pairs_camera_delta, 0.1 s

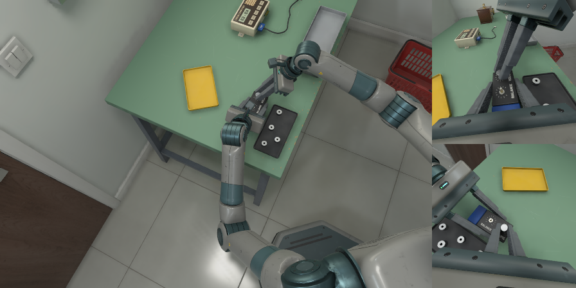R 163 -186 1182, -44 32 84, 2 -93 37, 19. L 155 -153 1201, 38 -48 79, 90 37 -21, 60. Camera 1088, -6 -37 -93

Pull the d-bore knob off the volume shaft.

R: position x=-1 y=-6 z=-16 rotation rx=-0.3 ry=-0.5 rz=+0.2 grip=-19 | L: position x=+0 y=+2 z=+4 rotation rx=-0.7 ry=-0.3 rz=+0.0 grip=-10
